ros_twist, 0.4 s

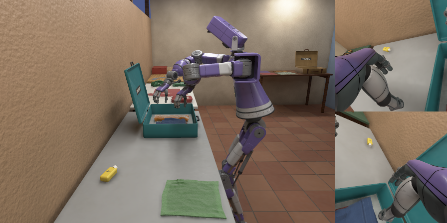R 567 -29 253, 9 11 -99, 61 78 14, 71, tips 15 4 125, 21 90 125, 4 89 125, -13 90 122. L 415 91 253, 9 11 -99, -61 -78 -14, 71, tips 15 -4 124, 21 -90 125, 4 -90 125, -13 -90 122. Base. Camera 266 1696 683, 14 -95 -28, -99 -14 -2

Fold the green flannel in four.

right_twist: {linear: {x: 0.000, y: 0.000, z: 0.000}, angular: {x: 0.00, y: 0.00, z: 0.00}}
right_gripper: {position: 0.071}
right_thumb: {thumb_x: 0.000, thumb_y: 0.000, thumb_z: 0.000}
right_index: {index_x: 0.000, index_y: 0.000, index_z: 0.000}
right_middle: {middle_x: 0.000, middle_y: 0.000, middle_z: 0.000}
right_ring: {ring_x: 0.000, ring_y: 0.000, ring_z: 0.000}
left_twist: {linear: {x: 0.000, y: 0.000, z: 0.000}, angular: {x: 0.00, y: 0.00, z: 0.00}}
left_gripper: {position: 0.071}
left_thumb: {thumb_x: 0.000, thumb_y: 0.000, thumb_z: 0.000}
left_index: {index_x: 0.000, index_y: 0.000, index_z: 0.000}
left_middle: {middle_x: 0.000, middle_y: 0.000, middle_z: 0.000}
left_ring: {ring_x: 0.000, ring_y: 0.000, ring_z: 0.000}
cmd_vel: {linear: {x: 0.009, y: 0.146}, angular: {z: 0.406}}
